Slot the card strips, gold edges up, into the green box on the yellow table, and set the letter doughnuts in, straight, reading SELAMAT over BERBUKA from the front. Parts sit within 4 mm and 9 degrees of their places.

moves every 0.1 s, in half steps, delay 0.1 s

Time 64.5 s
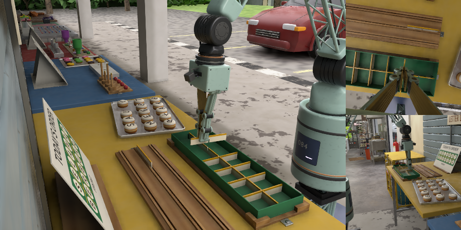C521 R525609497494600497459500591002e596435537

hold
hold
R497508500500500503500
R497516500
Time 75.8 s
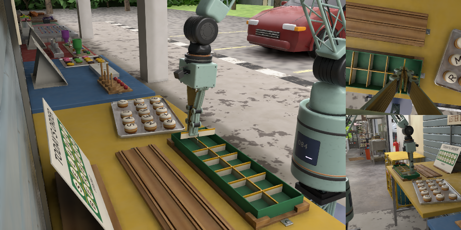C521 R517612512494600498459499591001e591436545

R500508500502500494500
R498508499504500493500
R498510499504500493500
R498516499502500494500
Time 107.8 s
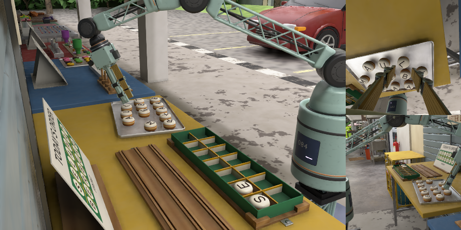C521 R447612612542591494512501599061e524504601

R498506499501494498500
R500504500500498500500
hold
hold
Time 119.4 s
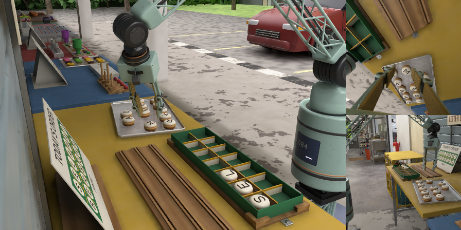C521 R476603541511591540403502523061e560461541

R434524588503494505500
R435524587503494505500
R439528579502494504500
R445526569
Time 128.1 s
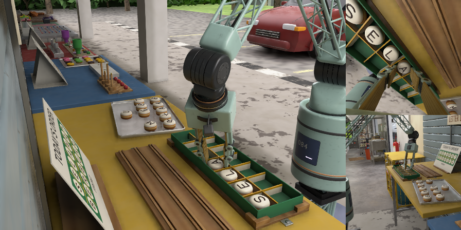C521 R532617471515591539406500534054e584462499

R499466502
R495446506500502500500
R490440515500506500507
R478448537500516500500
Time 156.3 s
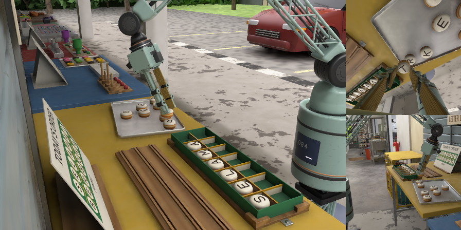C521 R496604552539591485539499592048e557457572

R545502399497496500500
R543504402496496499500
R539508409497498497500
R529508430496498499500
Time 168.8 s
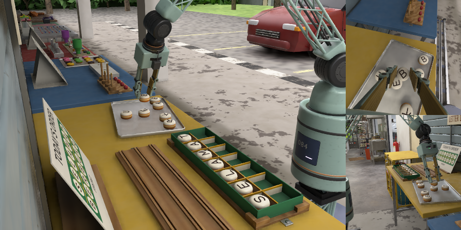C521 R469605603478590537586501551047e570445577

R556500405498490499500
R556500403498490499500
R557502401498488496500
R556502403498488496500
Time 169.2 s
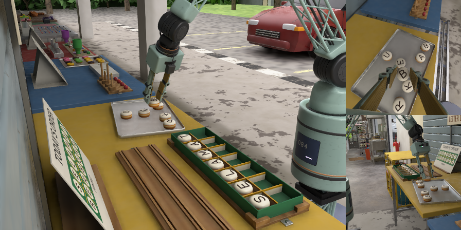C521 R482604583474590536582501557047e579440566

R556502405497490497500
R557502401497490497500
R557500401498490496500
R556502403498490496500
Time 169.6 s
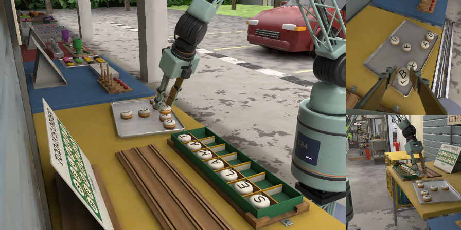C521 R494604561471589534577501564047e587436556

R557502404495490496500
R557502404495488496500
R557502404498488496500
R556502403498490496500
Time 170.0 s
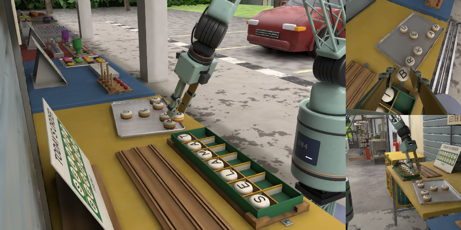C521 R506604540469590531571500570047e595434545

R556502403497490497500
R556502403497488497500
R556504403495488496500
R556502403497488495500
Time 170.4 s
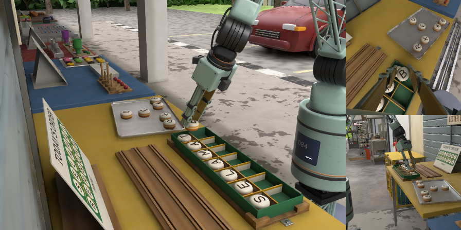C521 R518604519466589529565500576047e603433535

R556502403498488496500
R557502401497490497500
R557502401497490497500
R557502401497488497500
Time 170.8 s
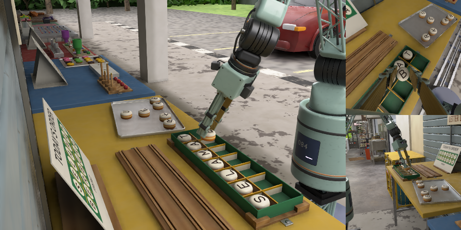C521 R531604498464590526559500581047e610433525

R555504400497488497500
R556502403497488497500
R556502403497488497500
R556500403497488497500
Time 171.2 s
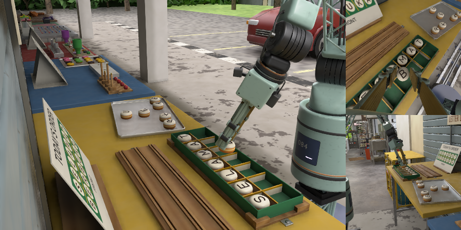C521 R543605477462590523551500586047e618434515

R555500400497488497500
R555502400498490496500
R555504400498490496500
R555506400497488497500
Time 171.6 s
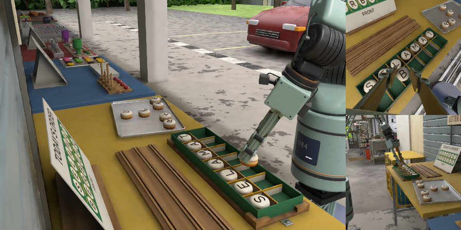C521 R555604456461590520544499590047e625437505

R554506404496488499500
R551510411497488497500
R539512428497490497500
R528510450
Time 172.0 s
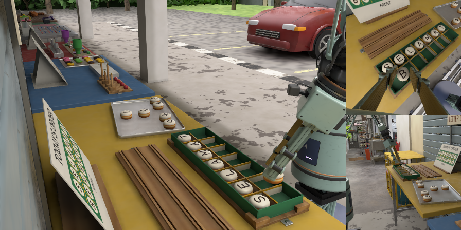C521 R567606436460590517537499593047e632441494

R515508473
R505506488497498497500
R500504497
hold
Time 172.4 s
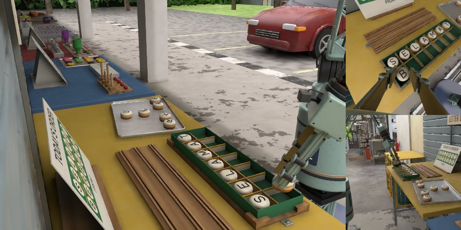C521 R570607431460590516535499594047e633443490

hold
hold
hold
R500512500
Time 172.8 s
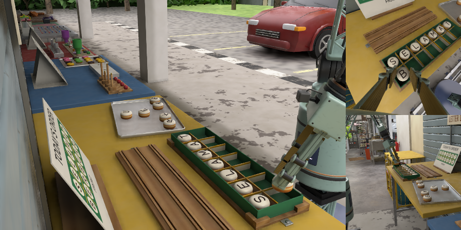C521 R570607431460591515535500594047e633443491

R501526498
R501534498
R502532501
R502526501
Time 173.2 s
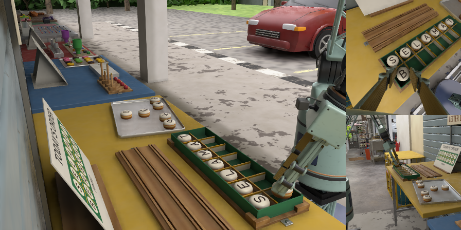C521 R570613431460591515535500594047e632445488

R500520500
R500512500
R500508500
hold
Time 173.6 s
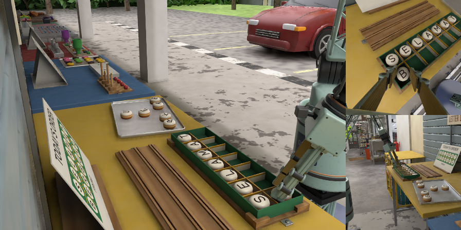C521 R570617431460591515535500594047e631447485

hold
hold
R500500500500500500506
hold
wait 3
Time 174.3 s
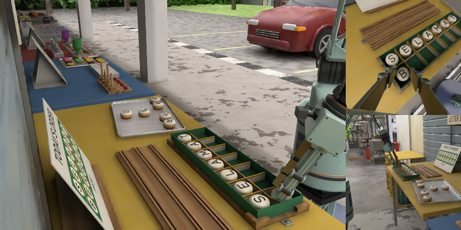C521 R570617431460591515535500594054e631447485

hold
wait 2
R500484500
R500466500
R496446505
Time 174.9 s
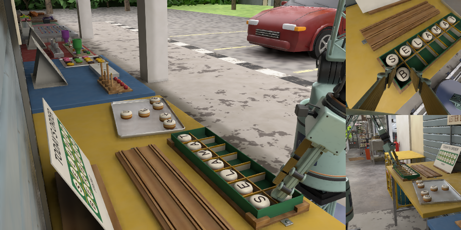C521 R570615431460591515535500594053e631447486

R490440515500500500508
R476448540500498500500
R462466559498496499500
R447484579498494499500
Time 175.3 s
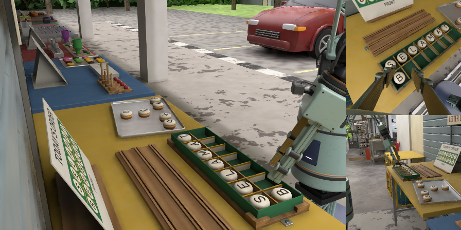C521 R566603437460591514534501594061e633440495

R444494592501494498500
R441498595501492498500
R441500595501492498500
R440500596502494501500
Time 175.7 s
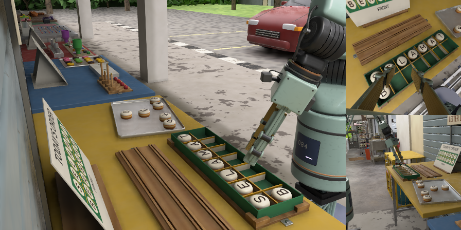C521 R554602456461592511528501596061e627434509

R441500595502494501500
R441498595503494500500
R441498595503494500500
R439502595502494501500
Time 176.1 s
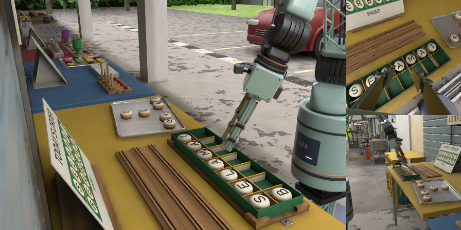C521 R541602477462592508523501597061e621430522

R439500595502492501500
R441498595503492500500
R441498595503494500500
R441498595502494501500
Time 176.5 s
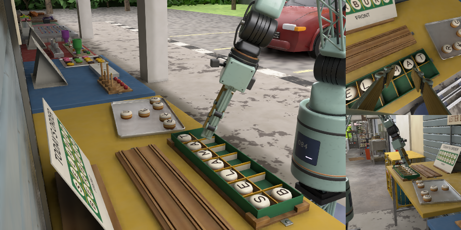C521 R528602498462593505516501599061e614428534

R440500593502494501500
R439498595502494501500
R440498593504494501500
R440498596504494501500
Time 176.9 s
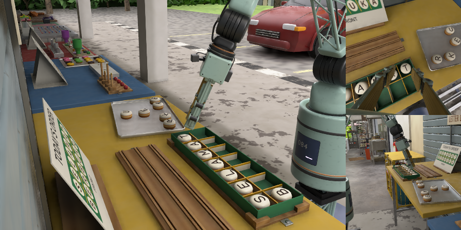C521 R515602519463593502511502599062e608427546

R440498593503494500500
R439498595503494500500
R439496595502494501500
R440498593502494501500
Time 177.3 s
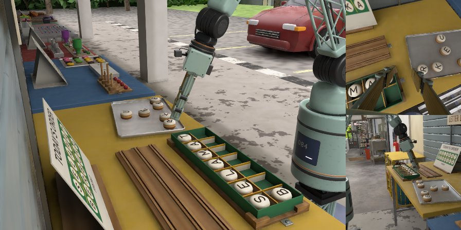C521 R502602539464593500505501600061e601428557

R440498593504494501500
R438500592504494501500
R440504593503494500500
R440512596502492501500
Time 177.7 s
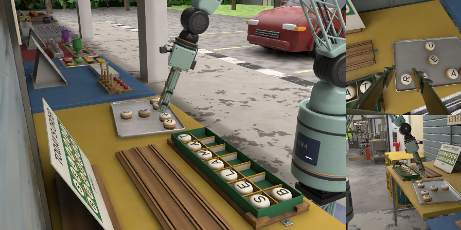C521 R489603559465594499499501600061e593431568

R439520595502492501500
R440524596502494501500
R443526593503494503500
R448526587503494503500
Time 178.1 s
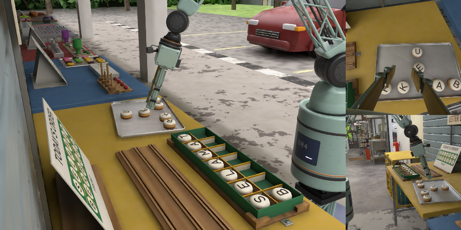C521 R476607580466594496493502600061e583436580

R453526576504496501500
R467520553503498503500
R482516527
R494510510503500503500
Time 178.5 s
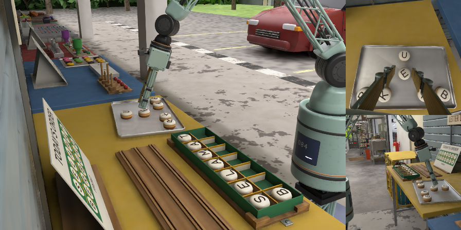C521 R468612594467594495489502599061e574443589

R499508502
hold
hold
hold
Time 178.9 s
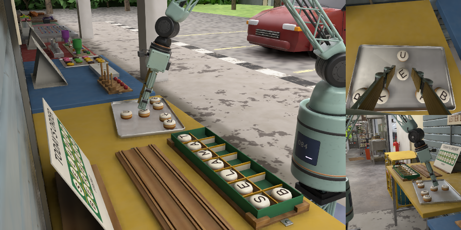C521 R467613595466594496489500599061e572444590

hold
R500512500500502500500
R500522500
R500526500
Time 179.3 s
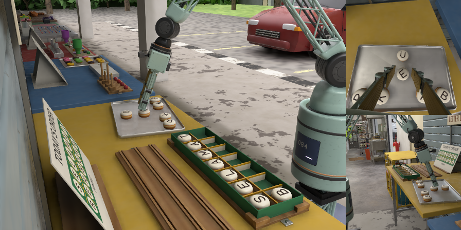C521 R467615595466594496490500599061e572444590

R500522500
R500516500
R500512500
hold
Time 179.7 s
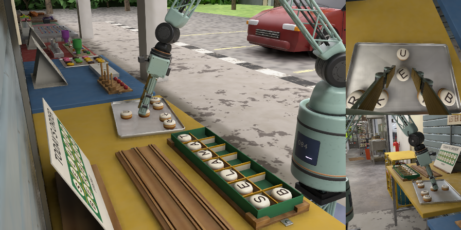C521 R467619595466594496490500600062e569447590

hold
R500500500
R500500500500502500486
hold
hold
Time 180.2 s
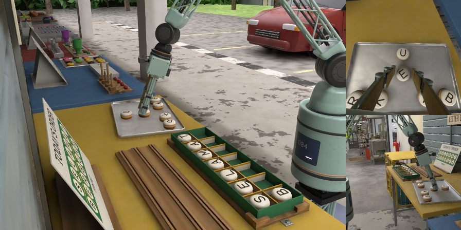C521 R467620595466594497491500600062e569447590

hold
hold
hold
hold
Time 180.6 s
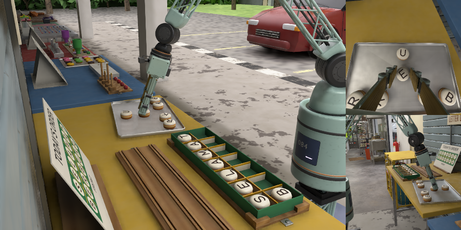C521 R467620595466594497491500600049e569447590

hold
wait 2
R499498502
R499494502
R500494500
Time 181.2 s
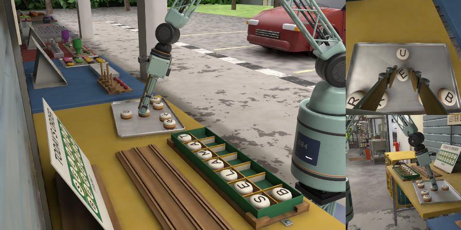C521 R467619595466594497491500600048e569447590

hold
hold
hold
R500484500
R501466498
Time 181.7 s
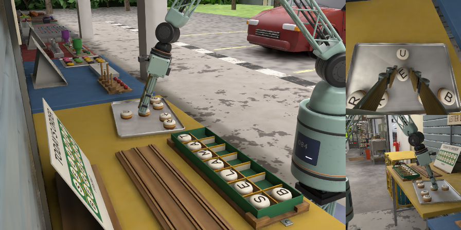C521 R467619595466594497491500600048e569447590

R505448494
R509444484
R524454463501502498500
R538468441501506498500
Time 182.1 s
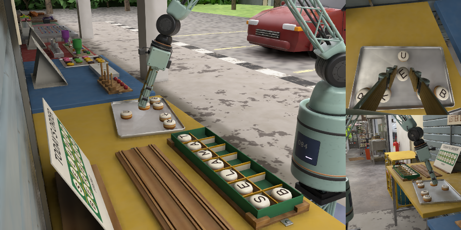C521 R468609593465594497491500600048e576441588

R548486420500508500500
R558496410498508499500
R560500407498508499500
R560500407500508497500
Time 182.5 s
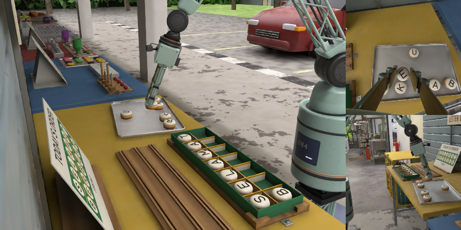C521 R478605577465594499496500600048e584435579

R561500405500508497500
R561500405500506497500
R561502405497506497500
R560502407497508497500
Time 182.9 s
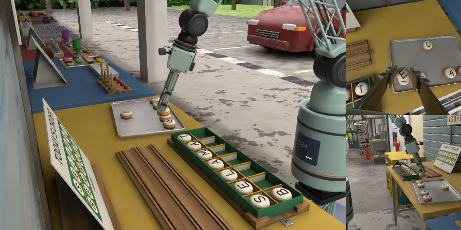C521 R492604557465594502502499600048e592431567

R561502405498508496500
R563504404498508496500
R561504405497508497500
R564504405497508497500
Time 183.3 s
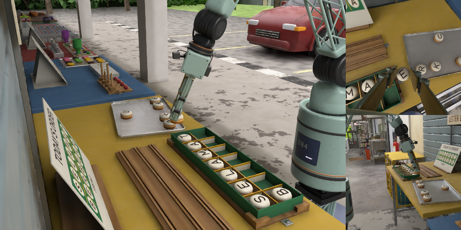C521 R505604536465594504509499600048e599429555

R563504406497508497500
R561504405497508497500
R561504405497508497500
R563504406498506496500
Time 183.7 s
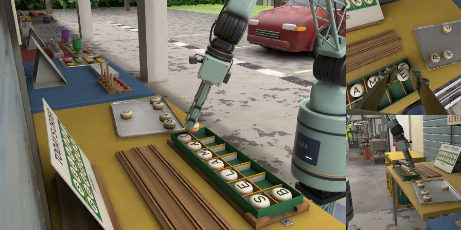C521 R518604515465593506516499599048e606428543

R563504406498506496500
R561504405495508496500
R561504405495508496500
R560502407498508496500
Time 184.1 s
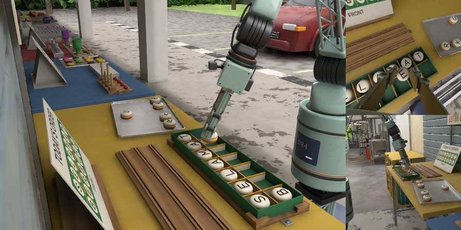C521 R531604495465593508521499598048e613429532

R561502405498508496500
R561504405497508497500
R563504406497508497500
R560504404497506497500
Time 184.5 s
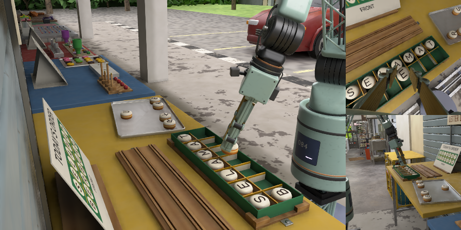C521 R545604474466593511528499596048e619431520

R559508405498506496500
R556510411498508496500
R546510429497506497500
R533510449497504497500
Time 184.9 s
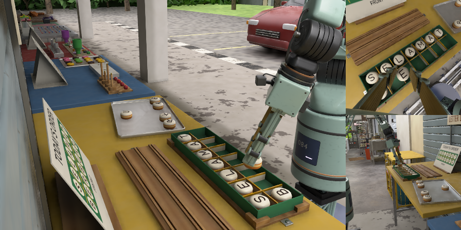C521 R557606454467593513534499594048e625435507

R518510473
R506508490
R501502498
R498502499497500497500
